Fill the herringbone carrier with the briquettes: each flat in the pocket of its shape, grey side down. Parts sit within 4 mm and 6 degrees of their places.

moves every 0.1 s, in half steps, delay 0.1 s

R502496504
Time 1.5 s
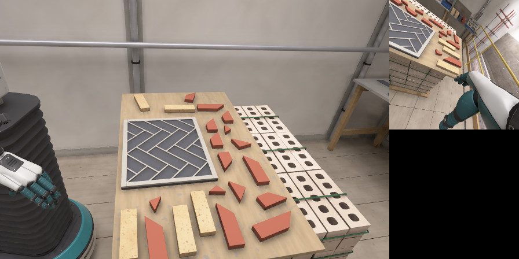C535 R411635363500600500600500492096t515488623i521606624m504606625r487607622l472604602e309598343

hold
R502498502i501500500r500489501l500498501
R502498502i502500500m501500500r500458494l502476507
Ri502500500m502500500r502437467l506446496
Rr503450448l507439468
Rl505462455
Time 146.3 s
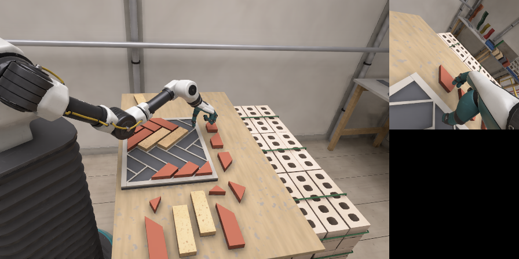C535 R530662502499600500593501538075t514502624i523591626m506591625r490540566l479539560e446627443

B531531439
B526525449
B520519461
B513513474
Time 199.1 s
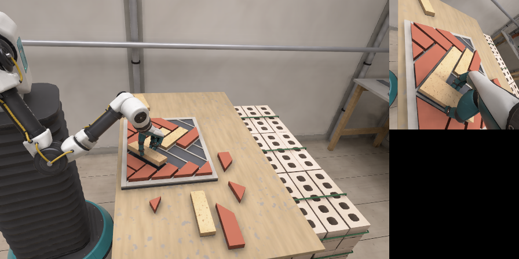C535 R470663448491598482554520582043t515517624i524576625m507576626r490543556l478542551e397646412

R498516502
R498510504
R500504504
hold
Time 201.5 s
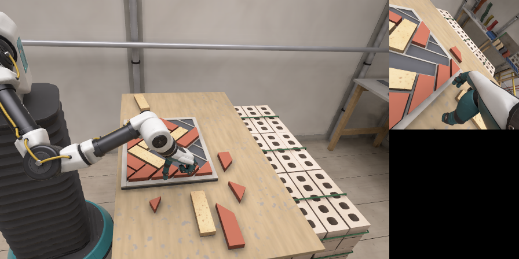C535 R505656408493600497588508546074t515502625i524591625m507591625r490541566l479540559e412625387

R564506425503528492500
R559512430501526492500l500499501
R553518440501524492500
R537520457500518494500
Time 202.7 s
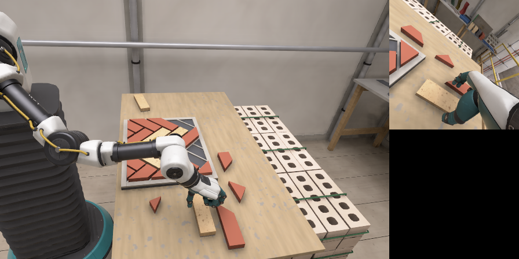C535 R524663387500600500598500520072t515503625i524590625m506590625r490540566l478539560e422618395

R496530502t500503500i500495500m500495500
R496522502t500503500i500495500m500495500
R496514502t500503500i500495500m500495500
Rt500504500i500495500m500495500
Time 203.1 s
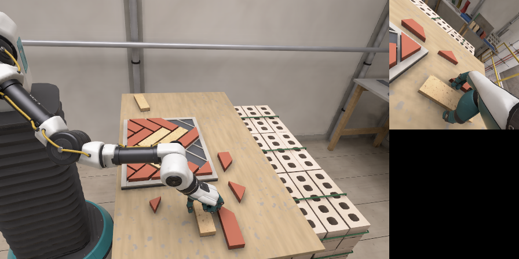C535 R524671387500600500598500520060t515507625i524582625m506582625r490540566l478539560e422620397

R496498502t500504500i500495500m500495500
Rt500504500i500495500m500495500
Rt500504500i500495500m500495500
Rt500504500i500500499m500501500
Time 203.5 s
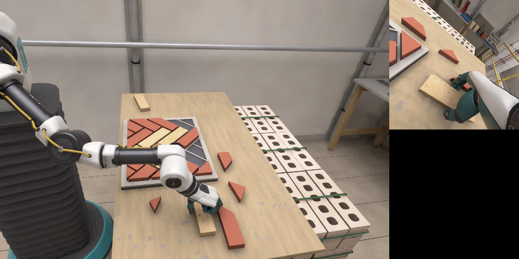C535 R524671387500600500598500520050t515512625i524577626m506577625r490540566l478539560e422620397

Rt500504500i500501500m500501500
Rt500505499i500496499m500497499l500500499
Rt501518497i499489499m500489498r500500498l501501498
Rt502530493i499483497m499484496r500500497l501500497
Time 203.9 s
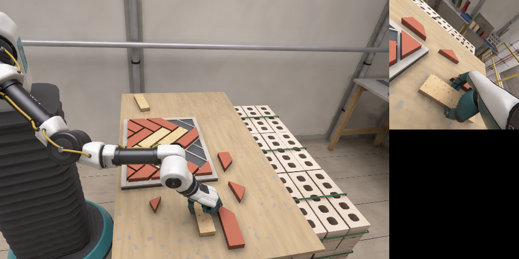C535 R524671387500600500598500520046t515515624i524576625m506577625r490540566l478539559e422620397

Rt503533491i498482496m499483495r500500497l501501497
R496494502t503535490i498481496m499482494r500500497
R496492500r500500497l501500498
Rr500500497l500500498
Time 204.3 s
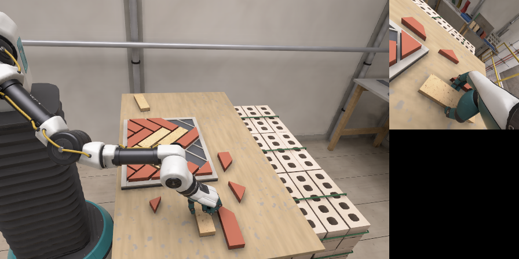C535 R524671387500600500598500520043t515516624i523575625m506575625r490540562l479540556e422620397

Rr500500497l500500498
hold
Rr500501497l500501498
R496486502
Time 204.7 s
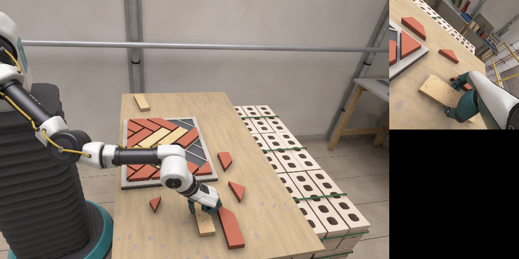C535 R524671387499600500598500520043t515516624i523575625m506575625r490540558l479540553e422620397

R496472502
R494454506r500501499l500501499
R491438511500496500500
R482434531498488502500
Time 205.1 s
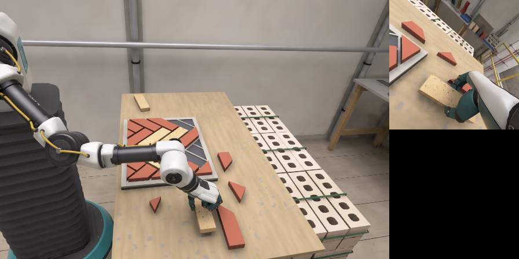C535 R524664388499600500598500521043t515516624i523575625m506575625r490541557l478541552e421619394

R467442560498480504500r499501499l500501499
R454462585499472508500
R449478596497468510500
R448490602497466510500
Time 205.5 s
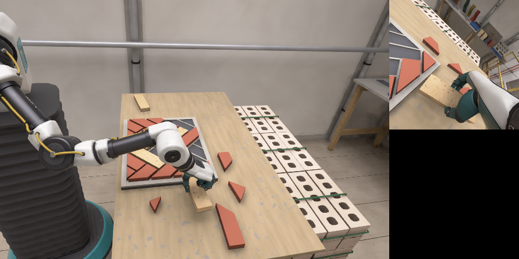C535 R516656403495600497592505538043t515516624i523575625m506575625r490542556l478542551e418623393

R448496604497464510500
R448496602497464510500
R446496602495466508500
R446496602495466508500
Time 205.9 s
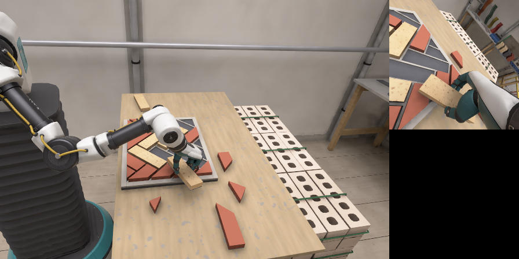C535 R505656424491599492579512560043t515516624i523575625m506575625r489542556l478542551e416629401

R446498602495464508500
R448500598493466508500
R451504595493468508500
R460504581496474506500
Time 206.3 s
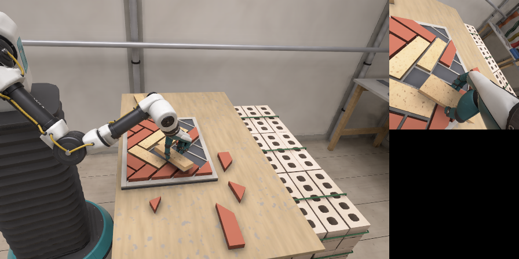C535 R494657444488598485562519577043t515516624i523575625m506575625r489542556l478542551e415635417

R470504558496480504500
R479502535498488502500
hold
hold
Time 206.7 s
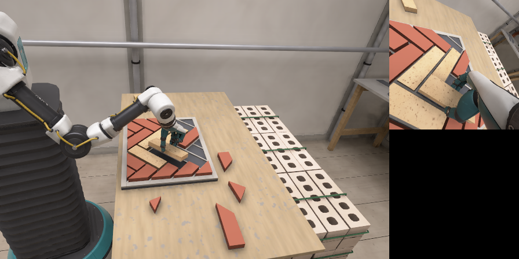C535 R490659452488598482553521582043t515516624i523575625m506575625r489542556l478542551e414637425

hold
hold
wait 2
R498496504
hold
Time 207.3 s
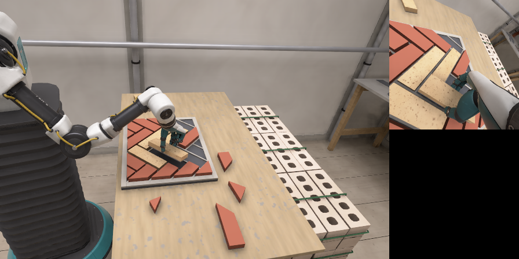C535 R490659452488598483554521582043t515516624i523575625m506575625r489542556l478542551e414637425

hold
hold
R498502500
R498512500500500502500
R496520500t502534490m500483495r500501500
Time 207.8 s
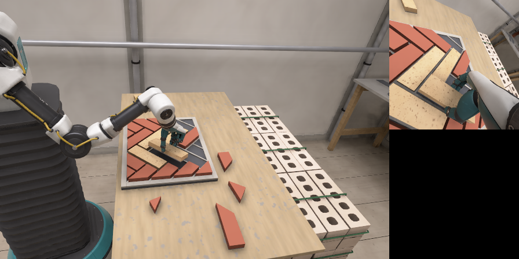C535 R490660452488598483554521582043t515516624i523575625m506575625r489542556l478542551e413637425

R496520502
R498516502
R498514502
R498508502
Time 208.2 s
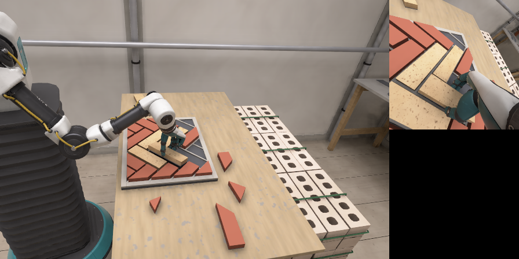C535 R490665452487598483553522582043t514516624i524575625m507575625r490543556l478542551e412638425

R498504504
hold
hold
hold
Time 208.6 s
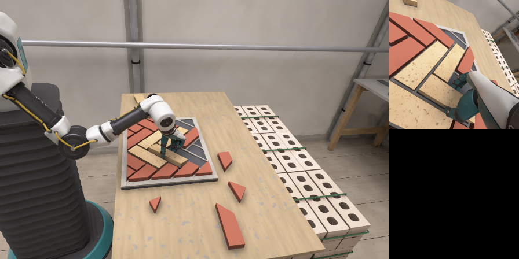C535 R490667452487598483554522582043t515516624i524575625m507575625r490543556l478542551e412638425

R498496502t501518497i499490498m500491498
R498492502t501500500i500499500m500499500
R498480502t500498500i500502500m500502500
R500466498t500497500i500504500m500504500
R507454481502508500500t500492500i500510500m500510500r500499502l500499501
R515452459502516498500t500487500i500515500m500515500r501497503l501498505
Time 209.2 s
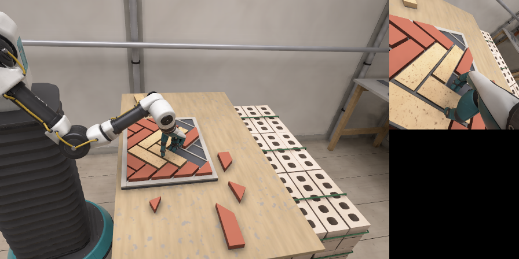C535 R491663452487598483554521582050t515513625i524578626m507578626r490543556l478542551e414637424

R527462434504526496500r500499505l500499503
R536476418506532494500t500495500r500499503l501498505
R541488409507536492500r500500502l500500503
R541494407507538490500r500500502l500500502
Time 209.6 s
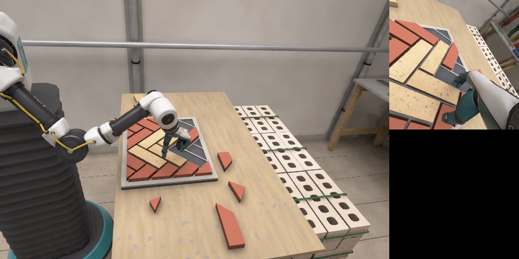C535 R498656437487599489570517570075t515502625i524591626m507591626r490541561l478540556e416632409

R541496407505538490500r500500502l500500502
R541498407505538490500r500500502
R543498409505538488500r500500502
R541500409503538488500r500500502l501500501
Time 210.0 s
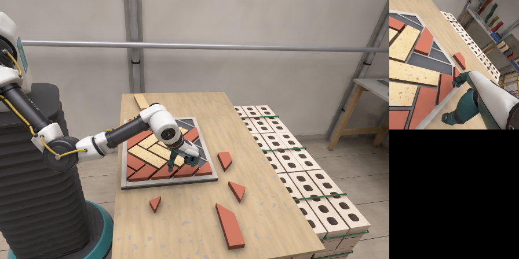C535 R507657418492600496587509548075t515502625i524591626m507592626r490541563l478540558e415628396

R539506411503536490500r500500502
R536512420501534490500r500500502l501499501
R527512438501526492500
R517508457500518494500
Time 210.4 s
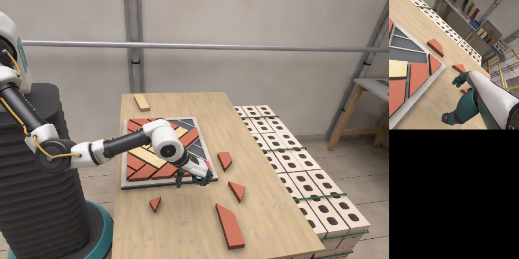C535 R516659400498600500597502525075t515502625i524591626m507592626r490541566l479539560e415624392

R508502479498510496500
hold
hold
hold
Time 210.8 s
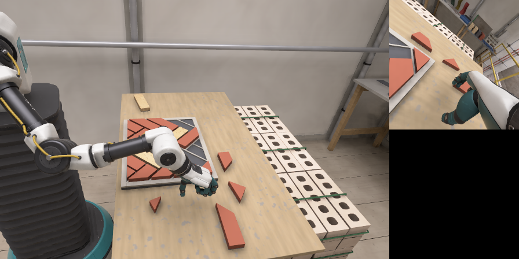C535 R518660396500600500598500519075t515502625i524591626m507592626r490541566l479539560e415624391

R498498502
B502496500
B507486500
B514473499
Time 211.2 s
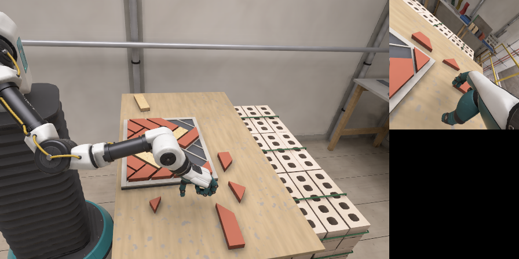C535 R519660395500600499598500519075t515502625i524591626m507592626r490541566l479539560e417624390

B521461499
B526453499
B527452499
B525454499
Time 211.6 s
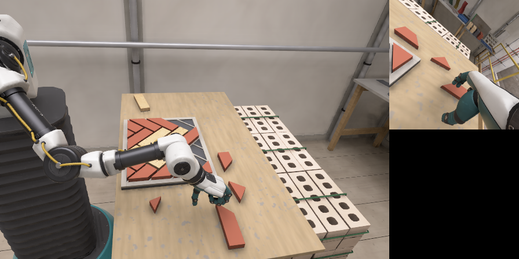C535 R534661382500600500598500518075t515502625i524591626m507592626r490541566l479539560e434624377

B520463499
B512477499
B505491500
hold
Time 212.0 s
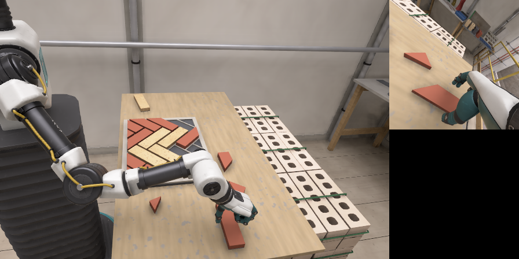C535 R547661372499600500598501518075t515502625i524591626m507592626r490541566l479539560e442625368

hold
hold
hold
hold
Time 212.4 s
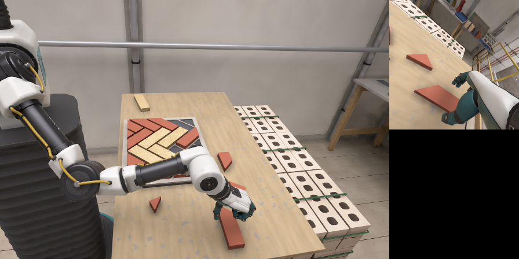C535 R545660374500600499598500518075t515502625i524591626m507592626r490541566l479539560e443624370

hold
hold
hold
hold
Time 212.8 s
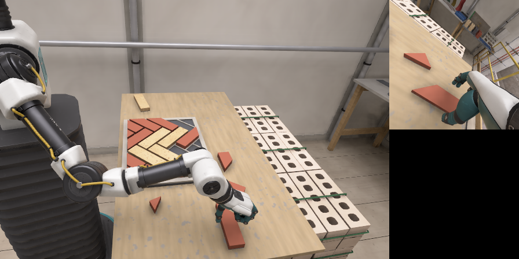C535 R546660373500600500598500518075t515502625i524591626m507592626r490541566l479539560e443624369

R498498502m499499500
R500514504t500504500i500496500m499495500
R500530506
R500538506i500496500m500495500
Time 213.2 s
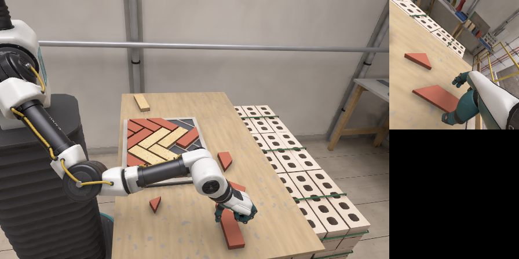C535 R546663374500600500598500518070t515504625i524589626m506589626r490541566l479539560e443625371

R498536504t500503500i500496500m500495500
R498528504t500504500i500496500m500495500
R496518502i500496500m500495500
R498506502t500504500i500495500m500495500
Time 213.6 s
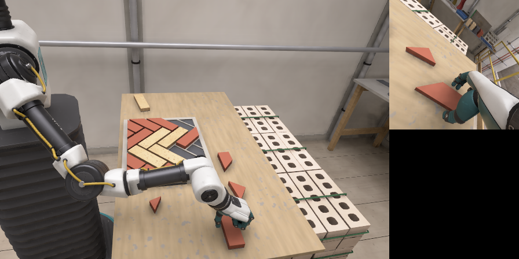C535 R546670374500600500598500518061t515508625i524584626m506583626r490541566l479539560e443627373

Rt500504500i500495500m500495500
Rt500504500i500495500m500494500
Rt500504500i500495500m500498500
Rt500504500i500495500m500500499
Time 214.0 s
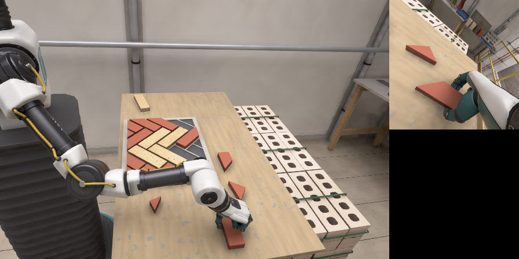C535 R546671374500600500598500518051t515512625i524578626m506578626r490541566l479539560e443627374

Rt500504500i500495500
Rt500505500i500500499
Rt500506499i500496499m500496499
Rt501519496i499489498m500490498r500500498l500500498
Rt502530492i498482497m500484496r500500497
R496494502t503533491i498481496m500484495l501500497
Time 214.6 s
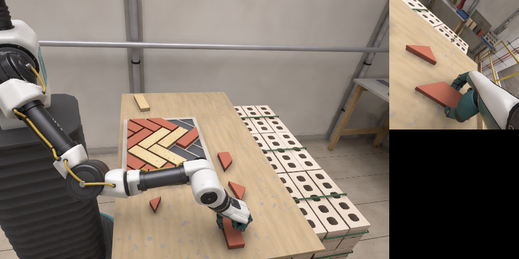C535 R546671374500600499598500518044t515517624i524576625m506576625r490541564l479539558e443627373

R496482502t503534490i498480496m500483495r500500497
R496468502r500500497l501501497
R496450502r500500497
R491440507500500502500r500500497l500500498
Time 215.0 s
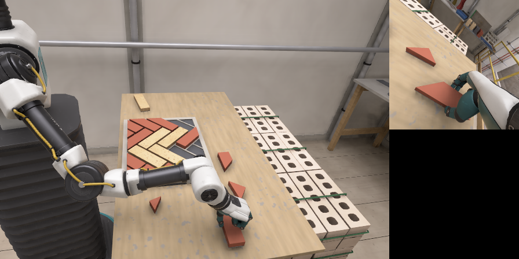C535 R546666374500600500598500518043t515517624i524575625m507576625r490540561l479540555e443626372

R478438522499502508500l500500498
R463446541499504514500r500501497l500500498
R450466552497504520500
R448484556494504522500m499483495l500501498
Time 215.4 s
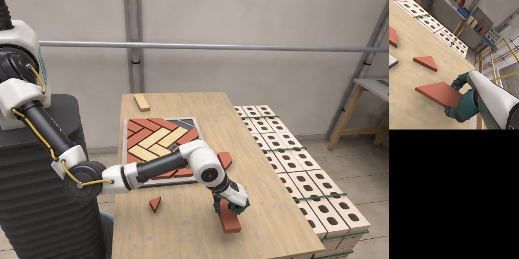C535 R539657381491600498598509516043t515517624i524575626m507576625r490541558l479540553e442626372

R456496549497504518500
R469498534499502514500r499501499
R483498517499502508500
R491496507r499501499l500501500
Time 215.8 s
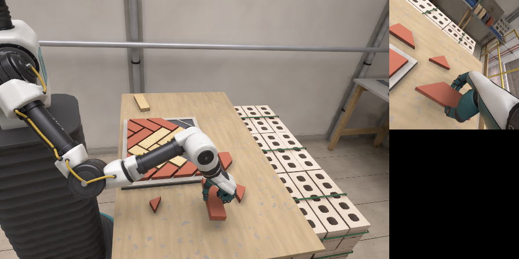C535 R532657388481598497597519514043t515517624i524575626m506576625r490542557l479541551e442629377

hold
hold
hold
B499500506
B497500516
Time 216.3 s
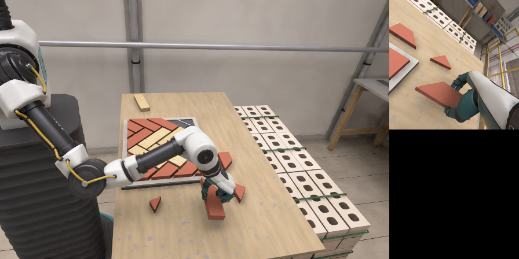C535 R532657389481598497597519514043t515517624i524575626m506576625r489542556l478542551e442629377

B494501527
B492501537
B490501547
B487501557
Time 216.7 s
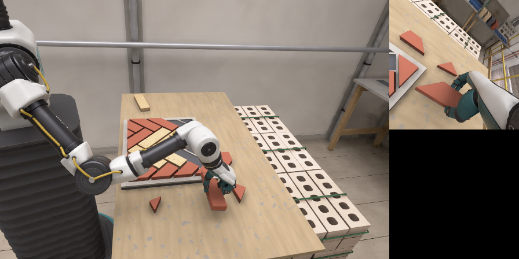C535 R534657402481598495596519522043t515517624i524575626m506576625r489542556l478542551e446629384

B485501565
B485501572
B484502576
B483502579
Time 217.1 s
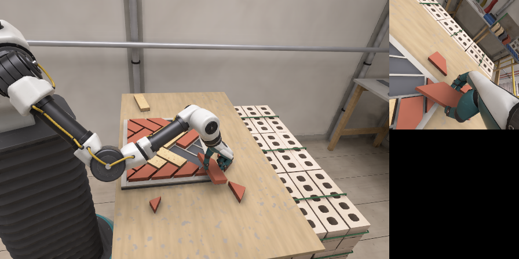C535 R534657433483598492589519540043t515517624i524575626m506576625r489542556l478542551e451629399

B482501581
B483501581
B483501580
B483501576
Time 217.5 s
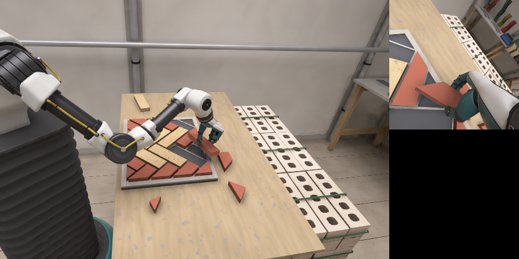C535 R527657466485598488579519558043t515517624i524575626m506576625r489542556l478542551e453629413

B484502571
B486502565
B488501556
B490501548
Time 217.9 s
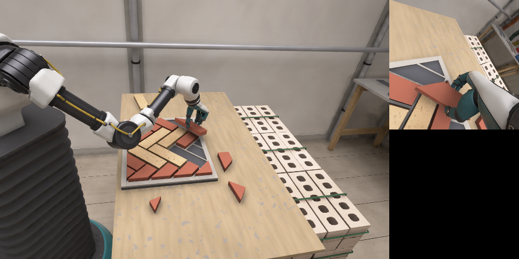C535 R511657499488598485564519575043t515517624i524575626m506576625r489542556l478542551e451629432

B492501539
B494500527
B496500516
hold
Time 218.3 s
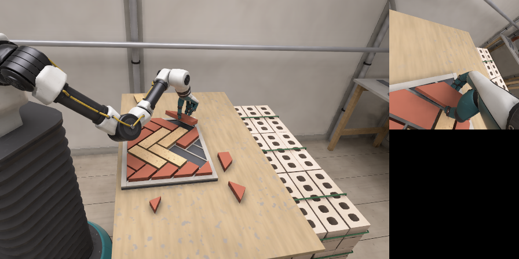C535 R502657513489598483556520581043t515517624i524575626m506576625r489542556l478542551e450629437

hold
hold
hold
R494506502
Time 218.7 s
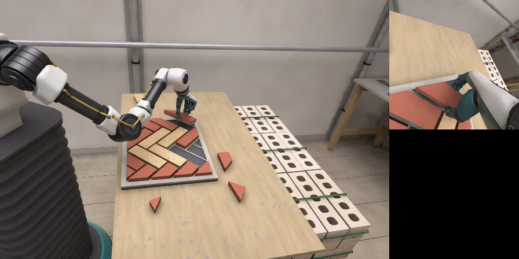C535 R502657513490598484555519581043t515517624i524575626m506576625r489542556l478542551e450629436

R490518503500498502500
R490526503
R494524502
R496518500
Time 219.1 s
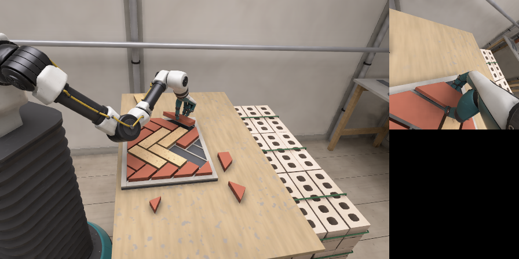C535 R501662514489598483554520582043t515517624i524575626m506576625r489542556l478542551e448631437

R496510498
hold
hold
hold
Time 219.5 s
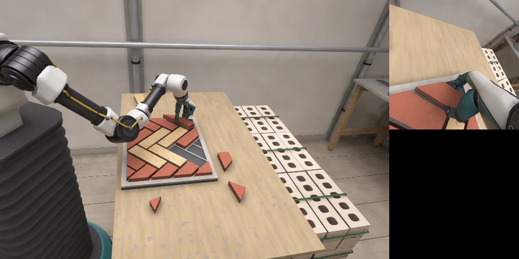C535 R500664514489598483554520582043t515517624i524575626m506576625r489542556l478542551e448632437

R498498498498500500500
R498502498
R498504500
R498504500
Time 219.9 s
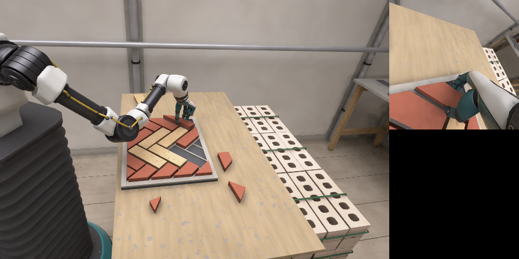C535 R501666514489598482554521581043t515517624i524575626m506576625r489542556l478542551e447632438

R498502498
R498500498
hold
hold
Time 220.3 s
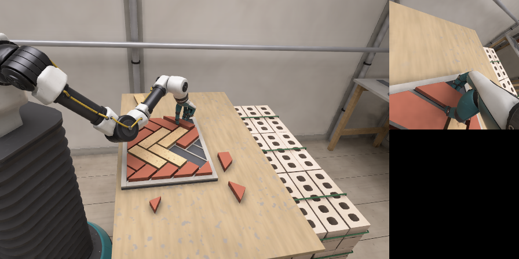C535 R501667514489598482554521581043t515517624i524575626m506576625r489542556l478542551e447632438

hold
Rt502518497i499490499m499491498
R498492498t499500500i500499500m500499500
R498482498t500498500i500502500m500502500
R494468500t500496500i500504500m500504500
R481456511500504500500t500491500i500510500m500510500r500499502l500499501
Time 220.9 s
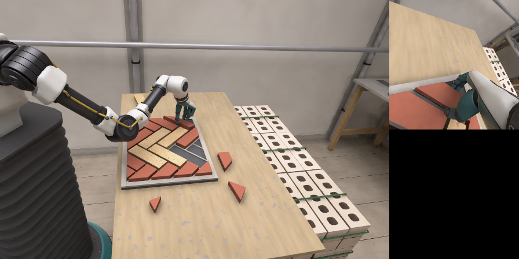C535 R501665514489598482554521581047t515515625i524577626m506577625r489542556l478542551e448631439

R466454526502508498500t500486500i500514500m500514500r501497503l500499504
R445464544504514496500t500490500r500499506l500499503
R427476559506520494500m500505500r500499504l501499505
R417486566506522494500r500500503l501499504
